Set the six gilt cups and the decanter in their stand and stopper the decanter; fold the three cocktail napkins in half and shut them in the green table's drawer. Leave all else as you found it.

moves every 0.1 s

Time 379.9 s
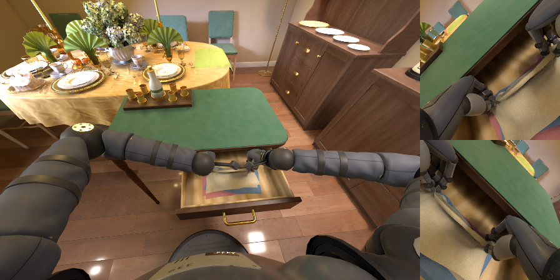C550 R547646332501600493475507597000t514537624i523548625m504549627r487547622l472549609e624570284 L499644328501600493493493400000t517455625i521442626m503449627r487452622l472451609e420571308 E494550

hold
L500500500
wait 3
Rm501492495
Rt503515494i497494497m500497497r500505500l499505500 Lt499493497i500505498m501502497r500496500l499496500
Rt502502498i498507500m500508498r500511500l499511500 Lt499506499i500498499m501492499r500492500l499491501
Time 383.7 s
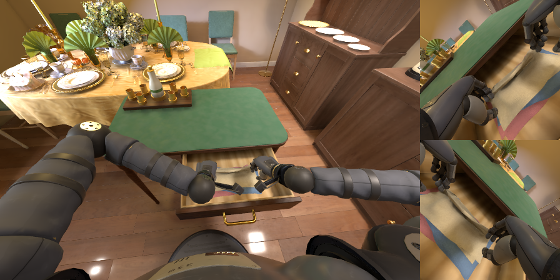C550 R549640320499600509470492595021t515529624i521564625m504565625r487565622l472568610e631567272 L500640315500600509488509401022t515472624i521435625m504435625r487435622l472433609e423570309 E494550

R501512497 L500512495
R500512501501500500500 L500512500
R500512502501500500500 L499513502501500500500e498513496
R500510502 L499511503e497514495
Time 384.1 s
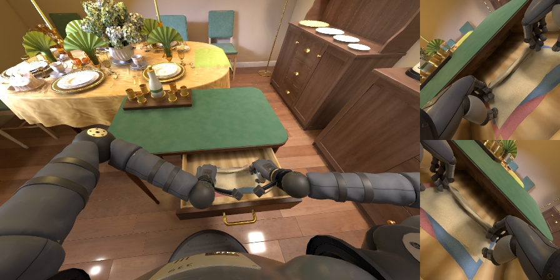C550 R549645320499599510470490595021t515529624i521564625m504565625r487565622l472568610e630568273 L500645315499599510488510401022t515472624i521435625m504435625r487435622l472433609e424575308 E494550

R499508502 L499509502e497513495
R499507502 L500507502e498510496
R500506502 L500507501
R500506501 L500506501
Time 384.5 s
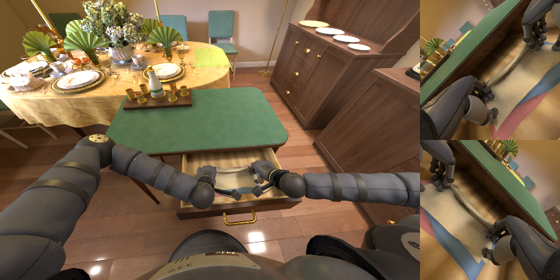C550 R549648321499599510470490595021t515529624i521564625m504565625r487565622l472568610e629570274 L500648316499599511488510401022t515472624i521435625m504435625r487435622l472433609e423579307 E494550

R500505500 L500505501
R500503500 L500503500
R501503501
R501503501
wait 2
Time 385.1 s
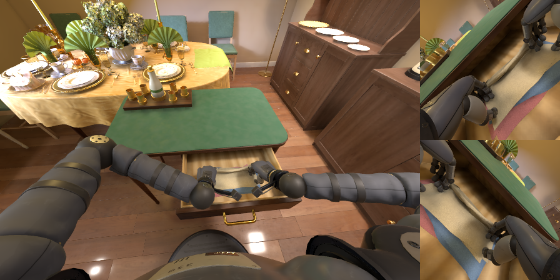C550 R549649321499599510470490595021t515529624i521564625m504565625r487565622l472568610e629571275 L500649316500599511488510401021t514471624i521435625m504435625r487435622l472433609e423580307 E494550

R500503504t501489500i500509500m500509500r500510500l500509500 L500502504t501510500i500491500m500491500r500491500l500491500
R499502506501500500500t501477500i500518500m500517500r500518500l500516500 L500502506t502522500i500483500m500483500r501488500l500486500
R499502506t501467498i500524500m500522500r500524500l499519500 L500502507t502533499i500476500m500481501r501481501l500480500
R499502505t501458496i500526500m500525500r501520500l500520497 L500502505t503542497i500472500m500477501r500477500l500479497
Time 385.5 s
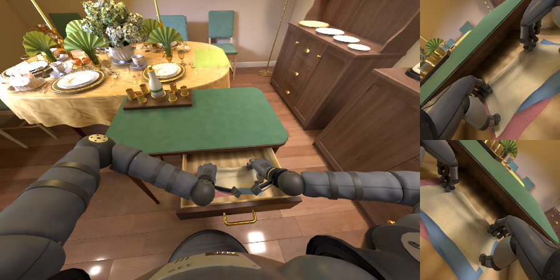C550 R548648323499599511470489595061t515509624i521585625m504585625r487586622l472587610e629571275 L501648318500599511488511401060t515491625i521414626m504417626r488418623l472414610e423579307 E494550

R500503503t501459492i500521500m500521500r500521499l501516495 L500503503t503541493i500477499m500478500r500481500l501483495
R500504503499500500500t501472493i500514500r500513499l501511495 L499504502i500488499r500484499l501489495
R499503503t500487495i500504500r500508499l500507497 L500503503500500500500i500497500m500493499r500491499l500493496
R499500503499500500500t499498499 L500501503499500500500t498502499
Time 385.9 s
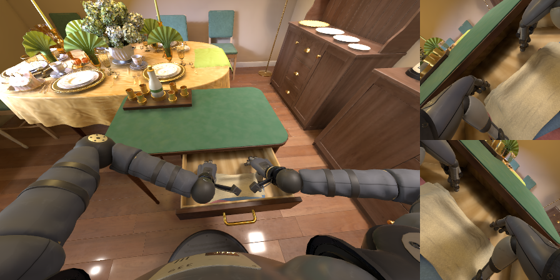C550 R548649324499600509470491595096t518474617i521603625m504602625r487602621l472600605e628571276 L501649319500600509488509401096t518525618i521397625m504398625r488399622l473402605e422579306 E494550

R499499503t498504502 L500500503t498496501
R499500504t498509504 L500500504499500500500t498492503
R499500504499500500500t498514506 L500500504t498488505
R499500504t499514506 L500499504499500500500t498487505
